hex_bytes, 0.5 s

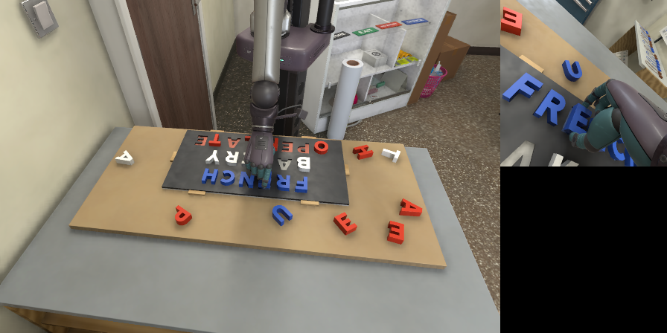R 32 627 572, 0 100 0, -13 0 -99, 31, tips 15 14 124, 15 73 125, 7 45 63, -10 42 56, -22 42 51. Base. Camera 682, -1 71 70, 100 2 0

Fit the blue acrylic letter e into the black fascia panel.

80480B875800800800D79800800800800800800800800800800800800800800800800800800
